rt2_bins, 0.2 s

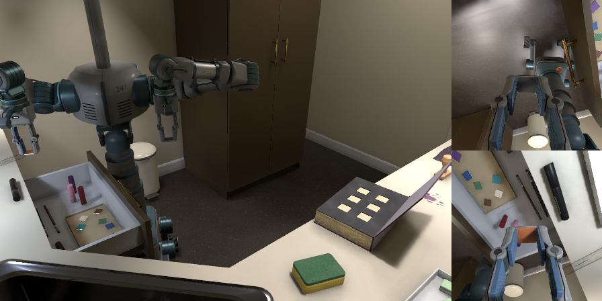R 382 -206 290, -1 1 -100, 0 -100 -1, 25. L 383 203 292, 0 0 -100, 0 -100 0, 25. Base. Camera 1378 177 743, -87 19 -46, 21 98 0

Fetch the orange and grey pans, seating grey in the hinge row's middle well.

0 128 129 128 128 128 128 214 128 129 128 128 128 128 214 153 149 137
